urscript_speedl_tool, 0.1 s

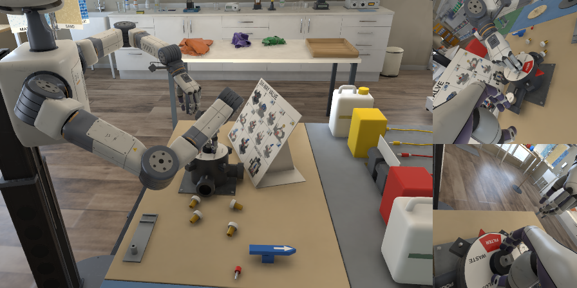R -42 596 1094, 0 100 -1, -59 1 80, 46, tips 15 15 125, 24 76 126, 6 76 125, -10 43 56, -22 41 51. L -123 529 1279, 0 100 0, -72 0 70, 35, tips 15 -22 124, 23 -71 125, 7 -72 125, -10 -40 66, -21 -40 59. Base. Camera 1552, -1 47 88, 100 2 0

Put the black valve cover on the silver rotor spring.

speedl(in_tool([0.000, 0.000, 0.000, 0.00, 0.00, 0.00]), a=5) # right
rq_move(104) # right
set_thumb([-0.001, 0.012, -0.001]) # right
set_index([-0.001, -0.010, 0.001]) # right
set_middle([0.000, 0.000, 0.000]) # right
set_ring([0.000, -0.022, 0.013]) # right
set_little([0.009, -0.012, 0.002]) # right
speedl(in_tool([0.000, 0.000, 0.000, 0.00, 0.00, 0.00]), a=5) # left
rq_move(163) # left
set_thumb([0.000, 0.000, 0.000]) # left
set_index([0.000, 0.000, 0.000]) # left
set_middle([0.000, 0.000, 0.000]) # left
set_ring([0.000, 0.000, 0.000]) # left
set_little([0.000, 0.000, 0.000]) # left
set_base([0.000, 0.000, 0.00])
